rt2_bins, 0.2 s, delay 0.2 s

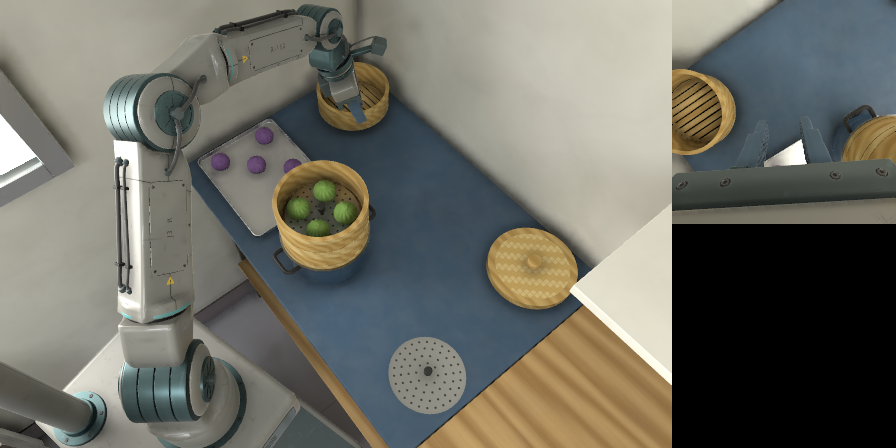R 681 98 218, 20 -21 -96, -71 -71 1, 34. Camera 67 -350 1042, 38 34 -86, 59 -81 -5

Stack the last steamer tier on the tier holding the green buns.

0 153 141 104 121 121 139 176
